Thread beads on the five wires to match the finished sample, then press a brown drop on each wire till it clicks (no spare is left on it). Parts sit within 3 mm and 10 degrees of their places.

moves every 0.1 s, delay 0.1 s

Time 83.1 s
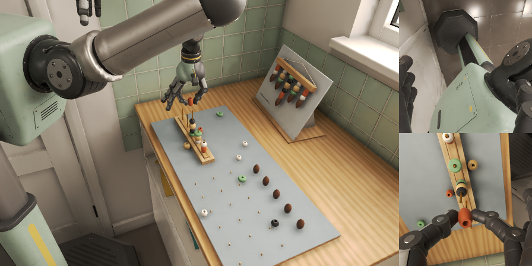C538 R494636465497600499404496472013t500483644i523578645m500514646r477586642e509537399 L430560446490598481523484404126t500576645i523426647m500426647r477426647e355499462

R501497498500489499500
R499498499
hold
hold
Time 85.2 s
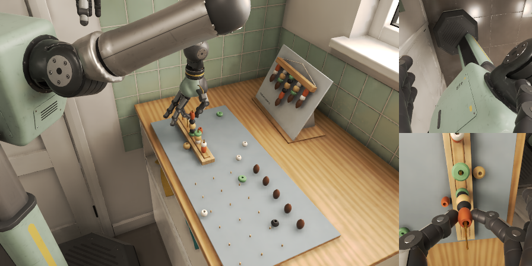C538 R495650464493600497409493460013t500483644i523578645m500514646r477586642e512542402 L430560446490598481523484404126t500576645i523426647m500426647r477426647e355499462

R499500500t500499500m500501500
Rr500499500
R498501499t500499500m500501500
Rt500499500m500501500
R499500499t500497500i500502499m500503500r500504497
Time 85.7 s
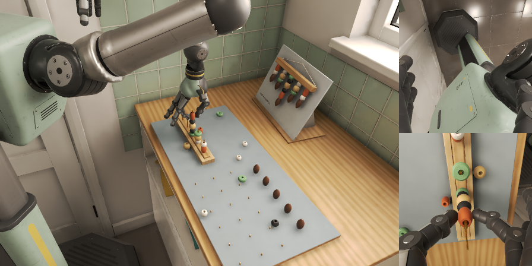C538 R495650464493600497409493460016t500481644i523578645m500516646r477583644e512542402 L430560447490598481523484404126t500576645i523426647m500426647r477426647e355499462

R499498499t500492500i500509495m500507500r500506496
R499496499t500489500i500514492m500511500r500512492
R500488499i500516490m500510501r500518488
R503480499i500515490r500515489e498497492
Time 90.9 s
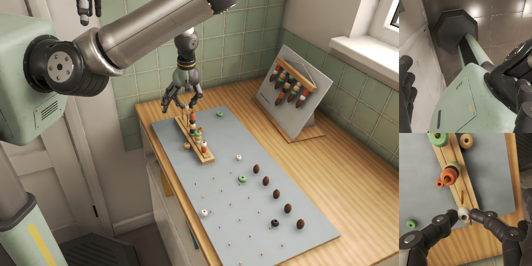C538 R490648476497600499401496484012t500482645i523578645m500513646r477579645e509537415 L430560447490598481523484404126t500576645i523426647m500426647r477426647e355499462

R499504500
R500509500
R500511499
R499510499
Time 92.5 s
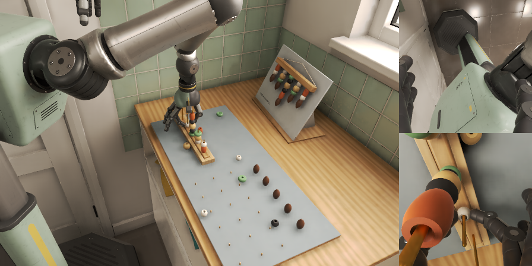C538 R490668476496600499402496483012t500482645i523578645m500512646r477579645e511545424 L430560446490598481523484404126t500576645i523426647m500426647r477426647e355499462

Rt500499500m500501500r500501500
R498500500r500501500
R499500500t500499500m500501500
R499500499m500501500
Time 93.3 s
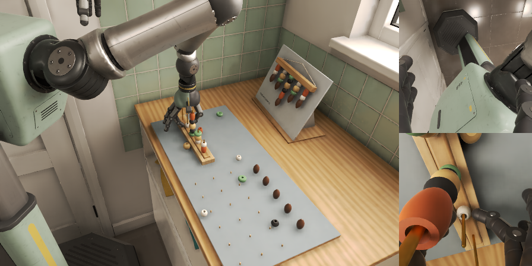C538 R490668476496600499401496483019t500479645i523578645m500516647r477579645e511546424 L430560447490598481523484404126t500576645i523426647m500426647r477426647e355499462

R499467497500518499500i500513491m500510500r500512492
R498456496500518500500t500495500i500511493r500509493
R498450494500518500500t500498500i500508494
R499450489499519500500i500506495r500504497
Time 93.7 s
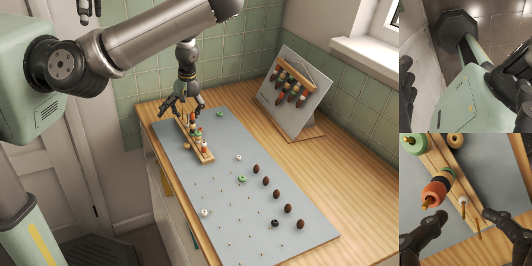C538 R490655475497600501400497508045t500467645i523596634m500530647r477597634e511541415 L430560447490598481523484404126t500576645i523426647m500426647r477426647e355499462

R499453482499519500500i500504497r500504496e499495466
R499458477500518500500e499500463
R498473472500518500500r500504497e497499465
R498489469499519500500e495497469
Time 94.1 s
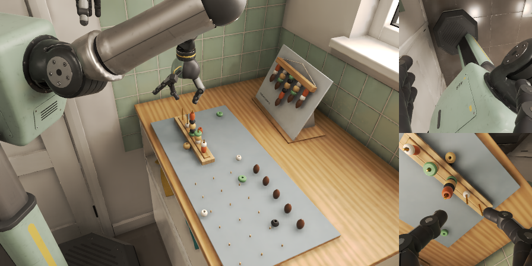C538 R490635469497600502407496535046t500467645i523603629m500531647r477600631e510538399 L430560447490598481523484404126t500576645i523426647m500426647r477426647e355499462

R498510471499519500500e499504476
R499528475499518500500e506518483
R499541482499518500500
R499547488500517500500
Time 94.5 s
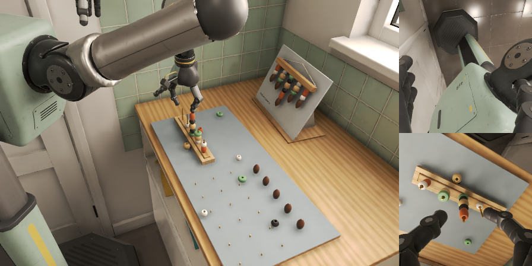C538 R490638457497600502420496560046t500467645i523603629m500531647r477603629e510541388 L430560446490598481523484404126t500576645i523426647m500426647r477426647e355499462

R499548493500511499500
R498545496
R498537498e509523510
R498525499501499500500
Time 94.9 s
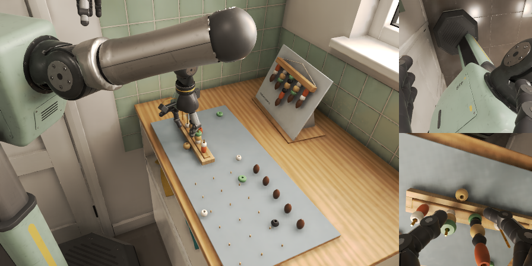C538 R490659453498600502432497573046t500467645i523603629m500531647r477603629e515552391 L430560447490598481523484404126t500576645i523426647m500426647r477426647e355499462

R499512499
R499503499
hold
hold
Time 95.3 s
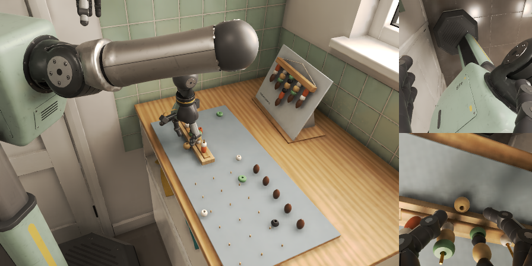C538 R490666453497600502431497572046t500467645i523603629m500531647r477603629e516557392 L430560447490598481523484404126t500576645i523426647m500426647r477426647e355499462

hold
hold
R499508498t500504500m500496500
R500517497t500507500m500493500
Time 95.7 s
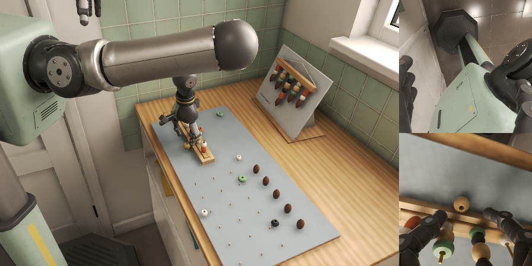C538 R490666453497600502431496572046t500467645i523603629m500531647r477603629e516557392 L430560447490598481523484404126t500576645i523426647m500426647r477426647e355499462

R500518498t500511500m500490500
R499513499t500512500m500489500
R499507500t500503500m500498500
R499502500t500505499i500499501m500493498r500498502
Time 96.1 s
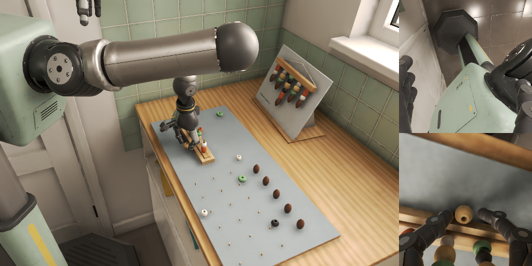C538 R490672452497600502431497572031t500474645i523603629m500524647r477603629e517560395 L430560446490598481523484404126t500576645i523426647m500426647r477426647e355499462

Rt500508497i500496504m500488496r500494505
Rt500509497i500493506m500486495r500494505
R499495500t500507498i500493506m500491497r500494505
R499491500t500504499i500494505m500495499r500494505
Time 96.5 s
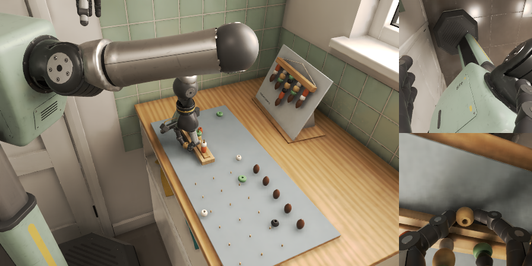C538 R490673452498600502431497572019t500480644i523600631m500517646r477599632e517560395 L430560446490598481523484404126t500576645i523426647m500426647r477426647e355499462

R499485499t500503499i500496503m500497499r500494505
R499480499m500496499r500497502
R499478499r500500499
R498476499
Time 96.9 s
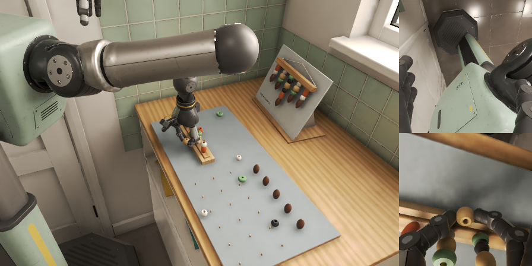C538 R490668452497600503431496572020t500480644i523593637m500518646r477592638e517559392 L430560447490598481523484404126t500576645i523426647m500426647r477426647e355499462

R498473500r500498501
R499469501499499500500r500495503
R499467502499493500500
R499467504500486500500m500494498e491474498
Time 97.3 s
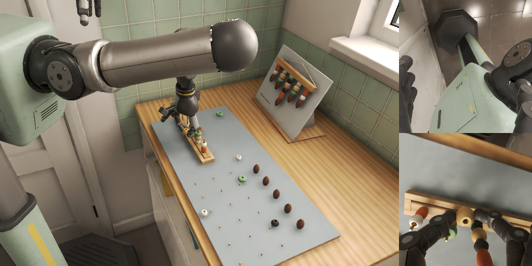C538 R490656453497600502430496572020t500480644i523593637m500518646r477591638e515555388 L430560447490598481523484404126t500576645i523426647m500426647r477426647e355499462

R499468506500482500500t500504499i500499501m500493498r500497502e488467502
R499470509499481500500t500505499i500497502m500492498r500496502e488468507
R499475513500481500500m500491497r500494503
R499482517500482500500t500507498m500490496r500494503
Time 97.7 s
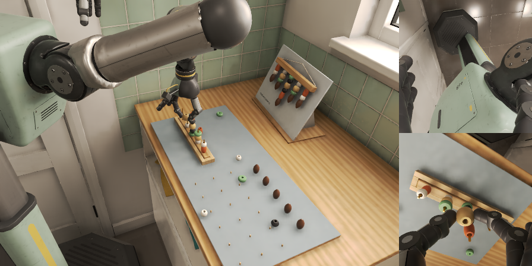C538 R490643456497600502415496553020t500480644i523592638m500517646r477586641e510542389 L430560446490598481523484404126t500576645i523426647m500426647r477426647e355499462

R499490520500482500500i500497502m500489496r500495503
R498497523500481500500t500506498i500496502m500491497r500496502e498490528
R498505526500481500500t500503499m500495499r500498501e499494533
R498512527500482500500i500499500m500496499r500503499
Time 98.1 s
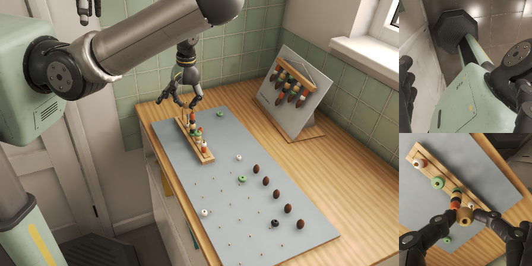C538 R490638464497600501404497527019t500480645i523588640m500517646r477580644e508535398 L430560446490598481523484404126t500576645i523426647m500426647r477426647e355499462

R498515524500482500500i500499500r500505497
R498515518501482500500m500495498r500506497
R499513510501481500500t500504499m500493498r500503498
R499510504501483500500t500503499m500495498r500502499
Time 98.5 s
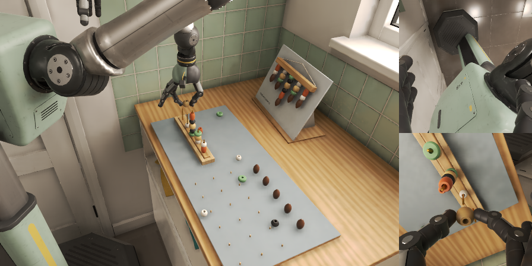C538 R490644475496600499400496500020t500480645i523585641m500517646r477584642e507533412 L430560447490598481523484404126t500576645i523426647m500426647r477426647e355499462

R499505501501490500500i500502499r500502499
hold
Ri500502499r500502499
hold
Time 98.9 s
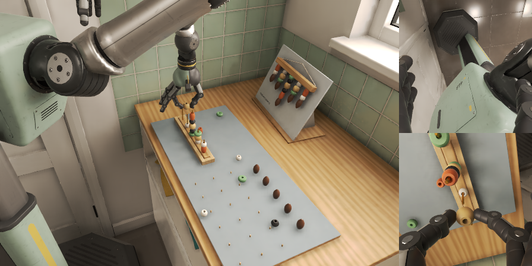C538 R490647476496600499401496484020t500480645i523586641m500517646r477586641e507534415 L430560446490598481523484404126t500576645i523426647m500426647r477426647e355499462

R499500499
R500504499
R500509498
R500510498
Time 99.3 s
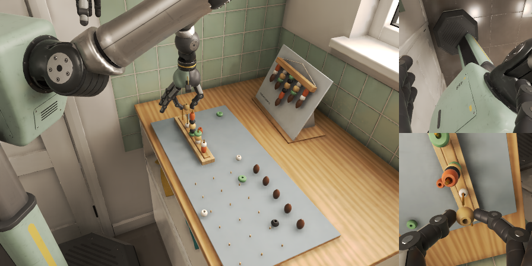C538 R490649476496600499401496484020t500480645i523587640m500517646r477587640e507534415 L430560447490598481523484404126t500576645i523426647m500426647r477426647e355499462

R499509499
R498508500
R498509500
R499513499
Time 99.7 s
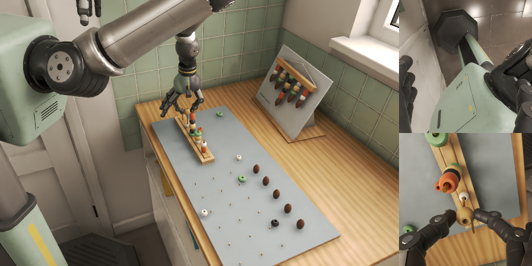C538 R491653476496600499401496484020t500480645i523587640m500517646r477587640e508536417 L430560447490598481523484404126t500576645i523426647m500426647r477426647e355499462

R499518499500499500500
R498521500
R498519500
R499510500
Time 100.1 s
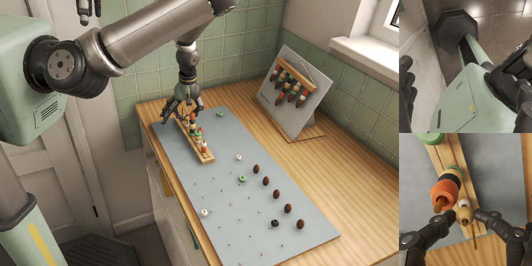C538 R491662476496600499402496483020t500479645i523587640m500517646r477587640e509540421 L430560446490598481523484404126t500576645i523426647m500426647r477426647e355499462

R498502499
R498499499
hold
Rt500502499m500497499
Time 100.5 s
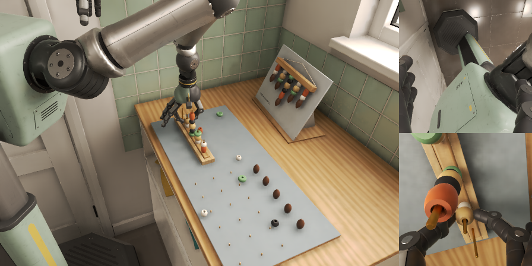C538 R490663475496600499402496483020t500479645i523587640m500517646r477587640e509541422 L430560446490598481523484404126t500576645i523426647m500426647r477426647e355499462

R499500500t500501500m500499500
Rt500499500m500501500
R498500500
R498500500t500499500m500501500
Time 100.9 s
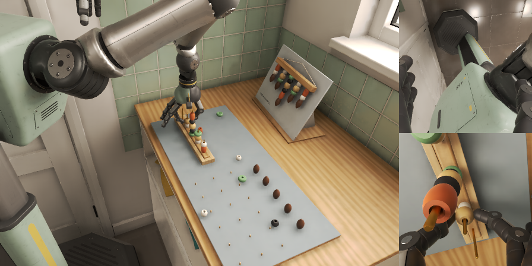C538 R491664476496600499402496483022t500478645i523587640m500518646r477587640e509541422 L430560447490598481523484404126t500576645i523426647m500426647r477426647e355499462

R499500499t500499500m500501500
R499500499t500497500m500503500
R499499499t500493500i500505497m500507500r500505497
R499497499500499500500t500493500i500510493m500509501r500510493
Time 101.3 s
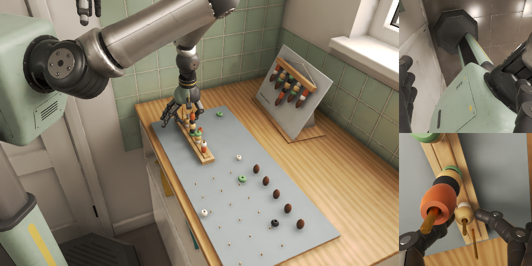C538 R490664476496600499402496483024t500477645i523587640m500519646r477587640e509541423 L430560447490598481523484404126t500576645i523426647m500426647r477426647e355499462

R499495499501493500500i500512492r500511492
R499494499502486500500i500510493r500510493
R499492499502483500500i500506495m500502500r500507495
R499489499502482500500i500503497
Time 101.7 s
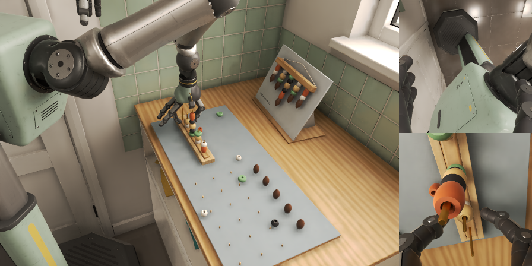C538 R491663476496600500404496473039t500470645i523599632m500527647r477598633e509541421 L430560447490598481523484404126t500576645i523426647m500426647r477426647e355499462

R499486500502482501500i500503498
R498484499502482501500
R499482499502482501500r500501499
R499480499501482501500
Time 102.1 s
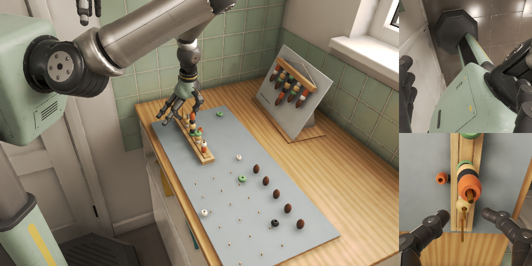C538 R490657476494600503417497445040t500470645i523602630m500528647r477601630e509538417 L430560447490598481523484404126t500576645i523426647m500426647r477426647e355499462

R500479499501482501500
R500479499501482502500r500502498
R501479499501483502500
R502479498501483502500
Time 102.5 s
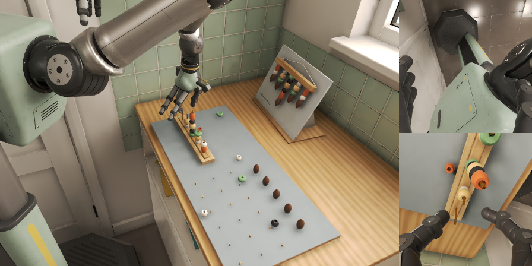C538 R491648476491600503435496424040t500470645i523603629m500528647r477601631e507533412 L430560447490598481523484404126t500576645i523426647m500426647r477426647e355499462

R502480498501482502500
R503482499501482502500
R505485499501482501500
R506488498501483501500
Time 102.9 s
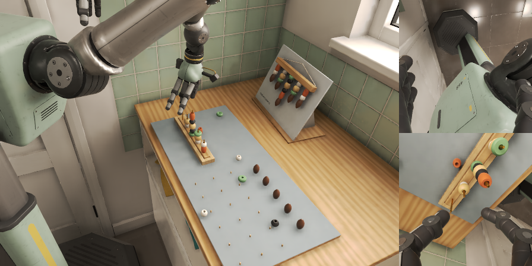C538 R493640475487599502458497409040t500470645i523603629m500528647r477601631e505530408 L430560446490598481523484404126t500576645i523426647m500426647r477426647e355499462

R506491498500483502500
R507495498500482502500
R507500498500482502500
R507503498500482502500
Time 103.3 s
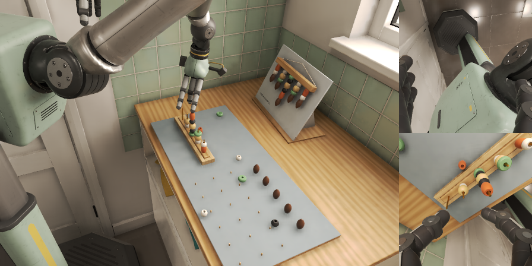C538 R496637474484599499484497401040t500470645i523603629m500528647r477601631e503527408 L430560446490598481523484404126t500576645i523426647m500426647r477426647e355499462

R507507498500482502500
R507511498500482502500
R506514498500483502500
R505516498500483503500
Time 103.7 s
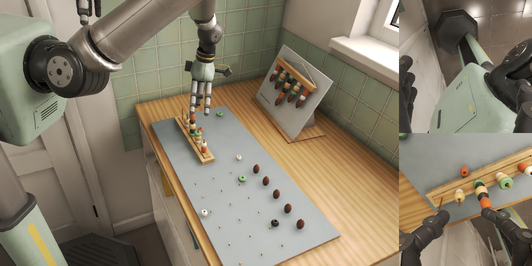C538 R500641474482598495511497401040t500470645i523603629m500528647r477601631e503527412 L430560447490598481523484404126t500576645i523426647m500426647r477426647e355499462

R504518498499482502500
R503519499499482502500e504512519
R501519500499483502500e508517516
R501520499500484502500
